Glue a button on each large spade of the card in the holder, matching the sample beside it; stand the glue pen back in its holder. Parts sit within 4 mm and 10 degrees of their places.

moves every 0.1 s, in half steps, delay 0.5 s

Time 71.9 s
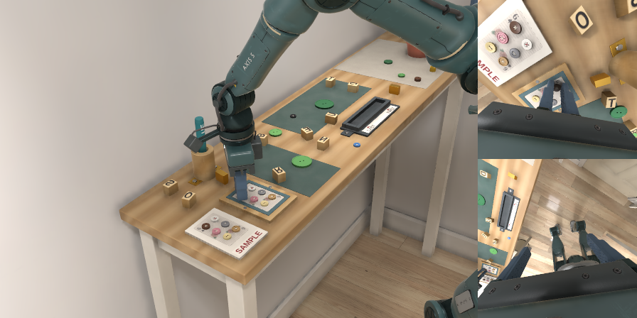C532 R631586521500600500600500503110e705545517 L490655460500600500487500599014e528542429

L513418489
L521418485
L526428482
L523446486e539478465
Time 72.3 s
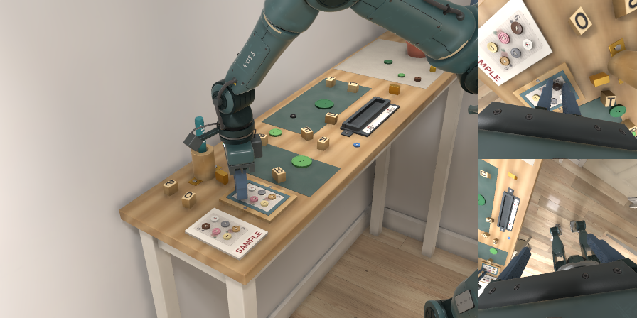C532 R631586521500600500600500503110e705545517 L490653460500600500487500599018e529541429

L515466490e524494467
L505486495
L501496498
hold
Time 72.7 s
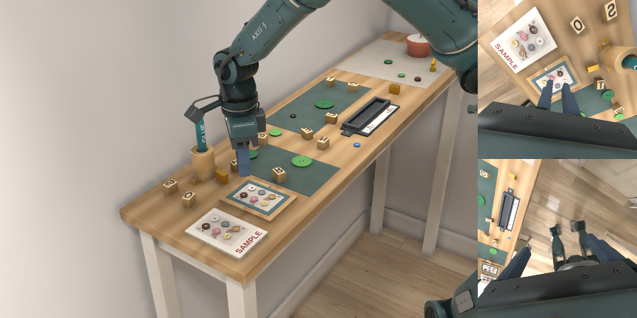C532 R631586521500600500600500503110e705545517 L492639459499600500487500599018e537533423

hold
hold
hold
hold
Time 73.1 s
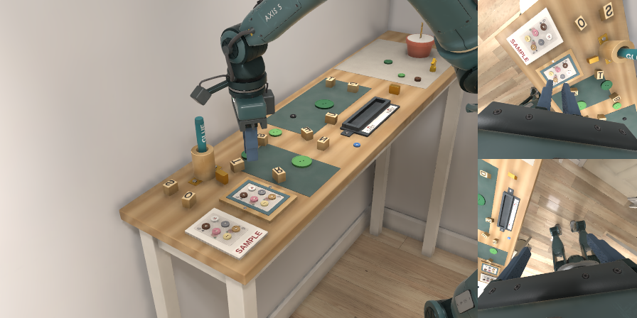C532 R631586521500600500600500503110e705545517 L496629456499600500487500599018e543530417

hold
hold
hold
hold
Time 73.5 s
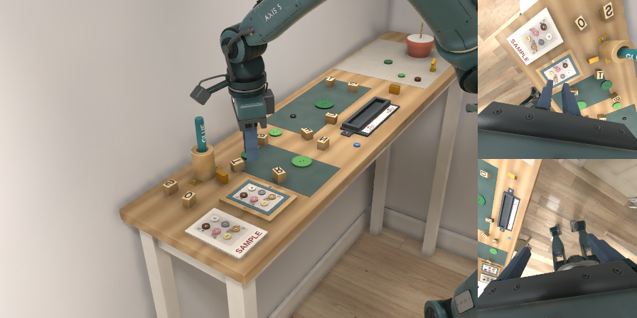C532 R631586521500600500600500503110e705545517 L496629456500600500487500599018e543530417

hold
hold
hold
hold
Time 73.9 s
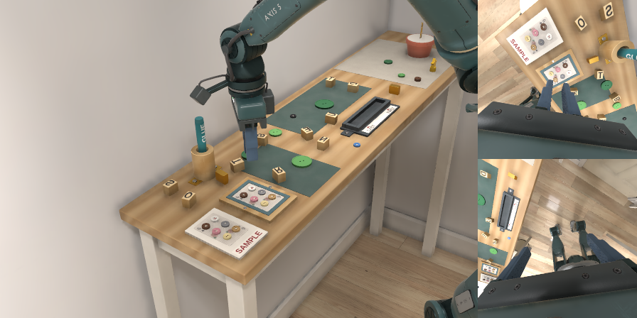C532 R631586521500600500600500503110e705545517 L496629456500600500487500599018e543530417

hold
hold
hold
hold
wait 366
done
